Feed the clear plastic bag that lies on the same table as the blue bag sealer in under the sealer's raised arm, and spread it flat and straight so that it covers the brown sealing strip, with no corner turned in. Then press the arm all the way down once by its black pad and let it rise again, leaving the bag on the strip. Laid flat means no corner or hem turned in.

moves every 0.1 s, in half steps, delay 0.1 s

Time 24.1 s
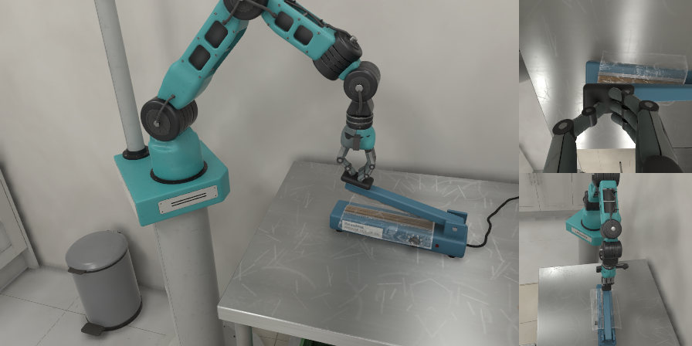C529 R548628476500600500596500472005t500493618i519512622m500512623r481513623

R489552510t500491505
R491542509t500490505i500502501
Rt500488505i500503501m500502501
R494518505t500487505
Rt500486506i500504502r500500501
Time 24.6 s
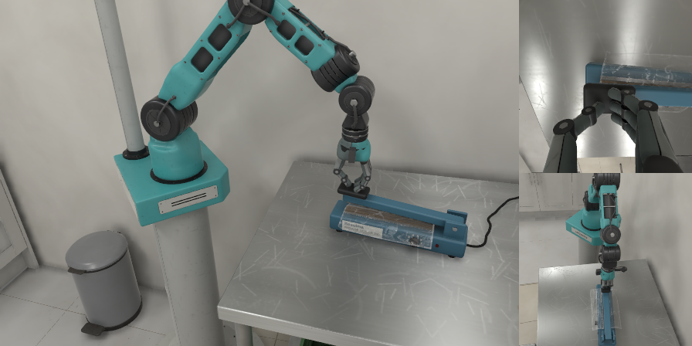C529 R547636477500600500596500472005t500491619i519511622m500512622r481513623

Rt500485506m500503502
R495516504t500484506
R495520504t500483505
R495522504t500482505i500503501
R495524504t500482505
R494524505t500482505
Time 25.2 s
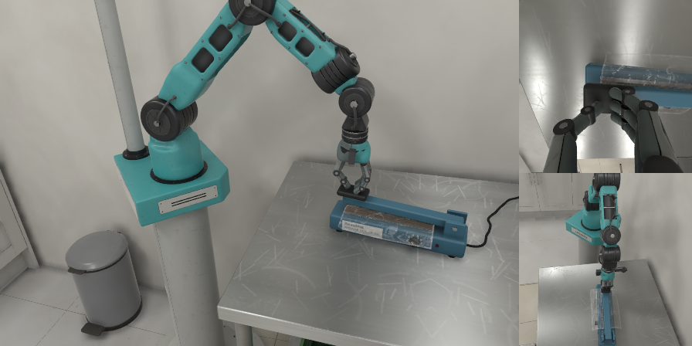C529 R547638477500600500596500472008t500489621i519513623m500512623r481512623

R493524503t500482505
R493524503t500482504m500503500
R493524503t500482504
R495524503t500482504r500501500
R495526503
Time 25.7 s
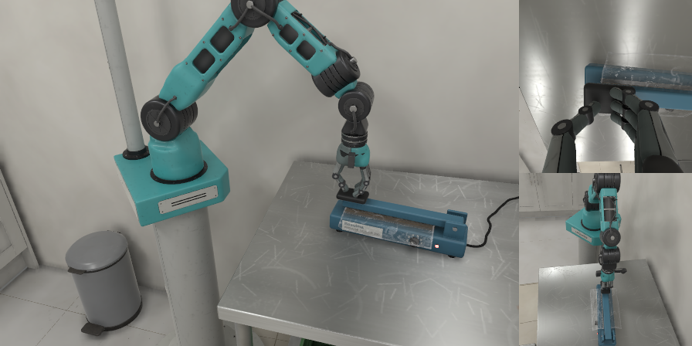C529 R547640477500600500596500472013t500486622i519513623m500514623r481512623

R493524503t500484503m500501500
Rm500500501
R493524503
Rt500485504i500502501m500500501
R493524503t500486504
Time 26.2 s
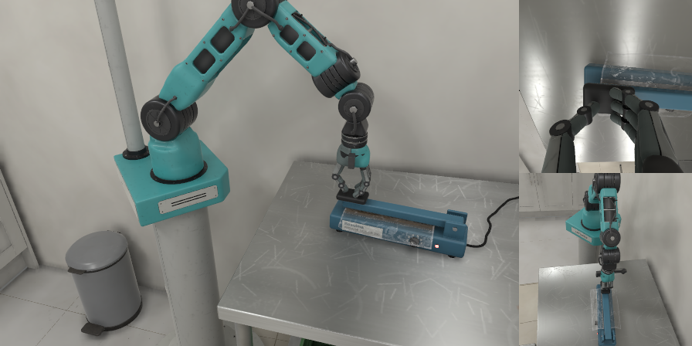C529 R547640477500600500596500472014t500485621i519513623m500514623r481512623

Rt500487504m500500501r500502501
hold
R495516503t500482503i500507501m500504501r500507501
R496498502t500478502i500512500m500509500r500512500
R500478500t500474501i500516500m500514500r500517500
R502464499t500470500i500515500m500514500r500514500
R503460496t500467498m500511500r500510500
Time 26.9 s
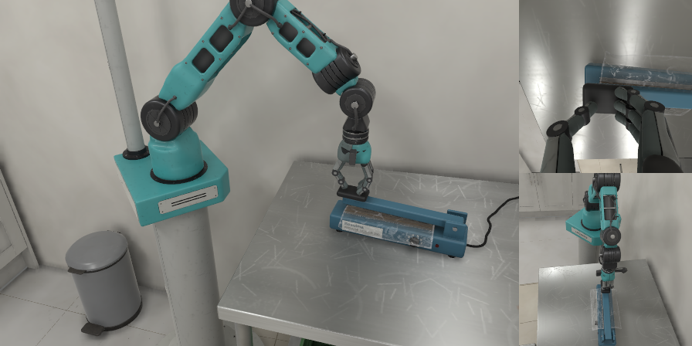C529 R547637477500600500596500472026t500480621i519522623m500520623r481521623

R506458495t500467497i500508500m500510500r500508500
R512456492t500468495i500507500m500509500r500508500
R516456492t500489498i500506500m500508500
R520458491t500509502i500506501m500507500
R524458489499500503500t500516503i500506501
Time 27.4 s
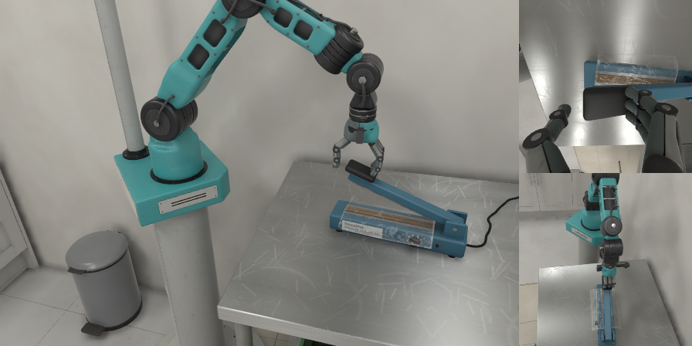C529 R550624476500600500596500472072t500446619i519533622m500533623r481534623

R518454491t500515502m500501500
R506440499i500499500
R481436511m500499500
R449446528
R432454539
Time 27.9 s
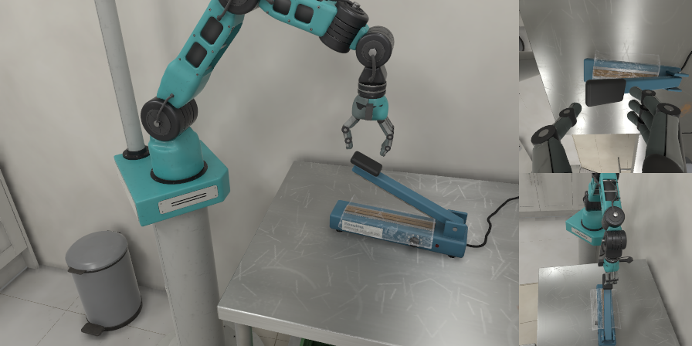C529 R552608475500600500596500472062t500460621i519538623m500537623r481536623

R430458540
R438464533
R456476525
R474486515
R487494506t500501501
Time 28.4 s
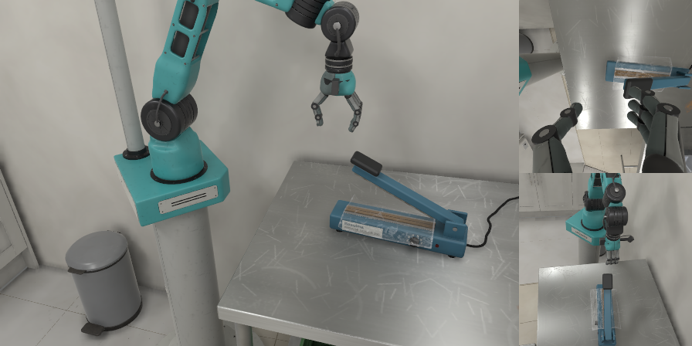C529 R536597484500600500596500472061t500461621i519537623m500537623r481536623

hold
hold
R502500499
hold
hold
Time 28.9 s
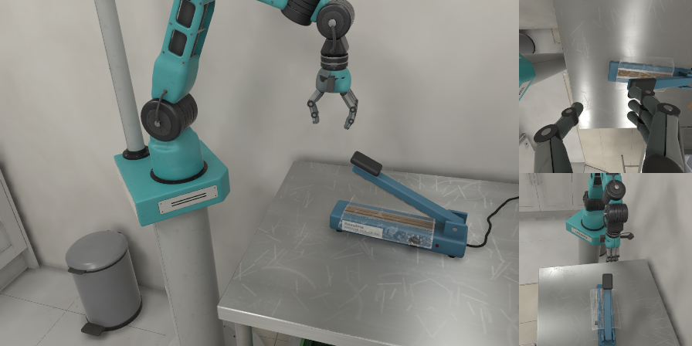C529 R534597485500600500596500472060t500462622i519537623m500537623r481536623

hold
hold
hold
hold
hold
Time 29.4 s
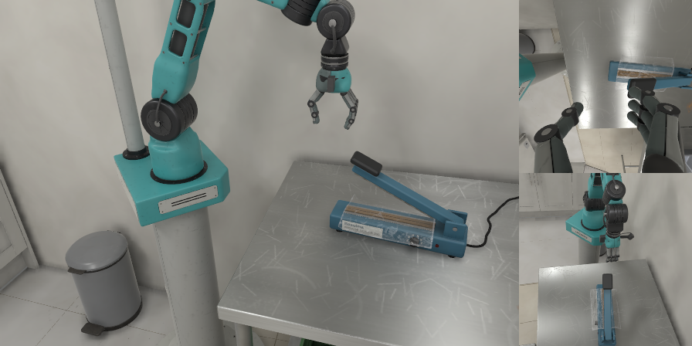C529 R534597485500600500596500472060t500462622i519537623m500537623r481536623

hold
hold
hold
hold
hold
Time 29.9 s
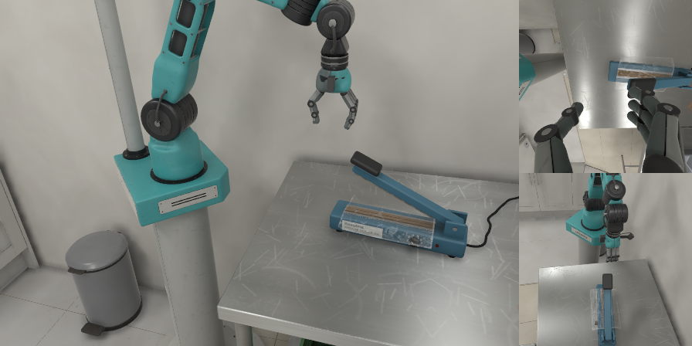C529 R534597485500600500596500472060t500462622i519537623m500537623r481536623

done
